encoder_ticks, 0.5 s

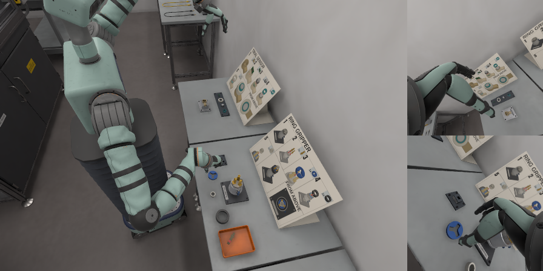R joints -4 57 -27 122 38 -65 62, 348 -305 79, 1 -1 -100, 100 8 1, 43, tips 13 1 105, 13 77 105, 5 36 62. L joints 122 48 -84 93 121 -98 102, 475 38 545, 0 0 -100, -100 0 0, 81, tips 13 10 103, 18 -89 104, 3 -90 105. Torso joints 416. Base. Camera 88 -750 960, 26 57 -78, 92 -39 2
2003,2698,1740,3434,2477,1303,2752,43,13,1,105,13,77,105,5,36,62,3441,2596,1094,3106,3424,938,3204,81,13,10,103,18,-89,104,3,-90,105,416,0,0,2048

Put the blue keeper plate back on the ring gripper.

2062,2766,1637,3338,2553,1539,2490,43,13,1,105,13,77,105,5,36,62,3441,2597,1094,3106,3425,938,3204,81,13,10,103,18,-89,104,3,-90,105,416,0,0,2048
